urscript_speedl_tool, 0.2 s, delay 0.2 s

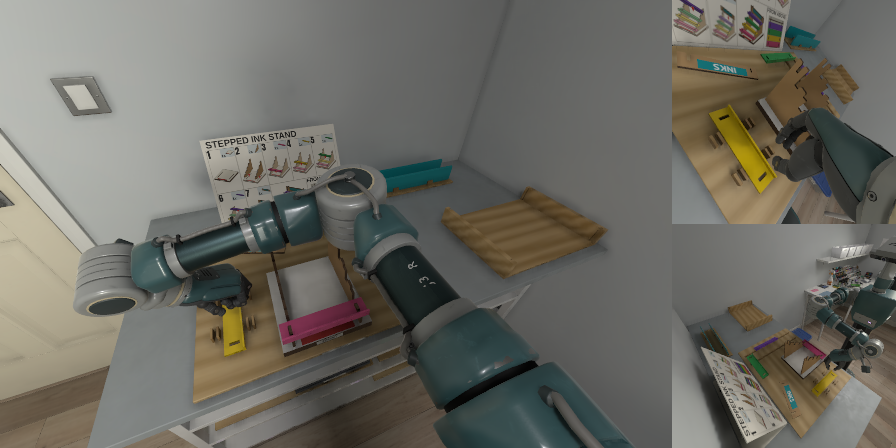R -215 454 291, 2 100 1, 69 -2 73, 18, tips 15 30 124, 24 63 125, 7 63 125, -10 40 66, -22 39 59. Base. Head -21 40. Camera 560, 0 64 77, 100 0 0

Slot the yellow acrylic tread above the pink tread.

speedl(in_tool([0.028, 0.004, 0.064, 0.02, -0.03, 0.60]), a=5)
rq_move(207)
set_thumb([0.000, 0.000, 0.000])
set_index([0.000, 0.000, 0.000])
set_middle([0.000, 0.000, 0.000])
set_ring([0.000, 0.000, 0.000])
set_little([0.000, 0.000, 0.000])
set_base([0.000, 0.000, 0.00])
set_head([0.00, 0.00])
